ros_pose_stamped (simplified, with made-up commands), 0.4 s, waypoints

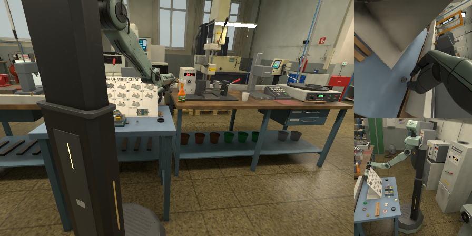R 729 147 906, 35 20 -92, -50 86 0, 7, tips 20 38 149, 21 75 150, 8 52 90, -13 48 79. Base. Camera -516 -535 1320, 87 33 -37, 37 -93 5
pose: {position: {x: 0.7290, y: 0.1471, z: 0.9064}, orientation: {x: -0.255, y: 0.945, z: 0.053, w: 0.199}}
gripper: {position: 0.0066}
thumb: {thumb_x: 0.0198, thumb_y: 0.0378, thumb_z: 0.1486}
index: {index_x: 0.0210, index_y: 0.0747, index_z: 0.1501}
middle: {middle_x: 0.0082, middle_y: 0.0523, middle_z: 0.0897}
ring: {ring_x: -0.0133, ring_y: 0.0482, ring_z: 0.0793}
base: {forward: 0.0000, left: 0.0000, turn_left: 0.000}

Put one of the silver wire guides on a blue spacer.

pose: {position: {x: 0.7272, y: 0.1476, z: 0.8917}, orientation: {x: -0.255, y: 0.945, z: 0.054, w: 0.200}}
gripper: {position: 0.0070}
thumb: {thumb_x: 0.0198, thumb_y: 0.0388, thumb_z: 0.1486}
index: {index_x: 0.0210, index_y: 0.0743, index_z: 0.1501}
middle: {middle_x: 0.0074, middle_y: 0.0523, middle_z: 0.0891}
ring: {ring_x: -0.0133, ring_y: 0.0482, ring_z: 0.0790}
base: {forward: 0.0001, left: 0.0000, turn_left: 0.000}
